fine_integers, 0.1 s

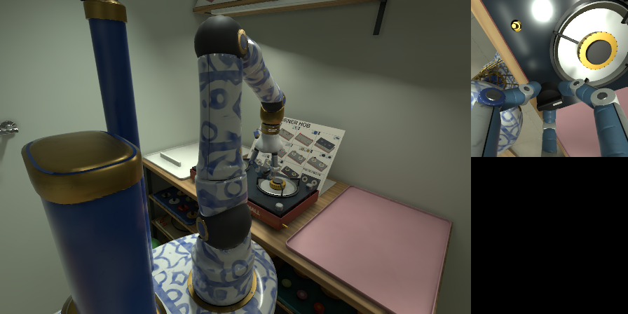R 392 142 162, 1 -1 -100, 61 -80 1, 26, tips 0 -20 146, 18 10 146, -19 11 146. Base. Camera -220 -291 527, 67 64 -38, 70 -71 4
39236,14211,16208,29685,10027,55,2606,0,-2040,14565,1816,1003,14612,-1911,1080,14604,0,0,0

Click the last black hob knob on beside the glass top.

37965,19084,16786,29751,10059,29,1118,0,-599,13880,-75,-68,13506,-18,56,13542,-3,-2,0
